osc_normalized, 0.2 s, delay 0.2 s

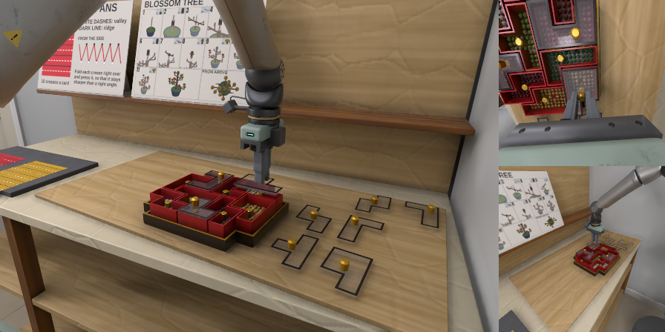R 620 -66 87, 0 0 -100, 100 -9 0, 13. Base. Camera -2 -312 346, 86 38 -33, 41 -91 1

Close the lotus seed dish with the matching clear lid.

[-0.001, -0.002, -0.028, 0.000, 0.000, 0.000, 1.00, 0.000, 0.000, 0.000]
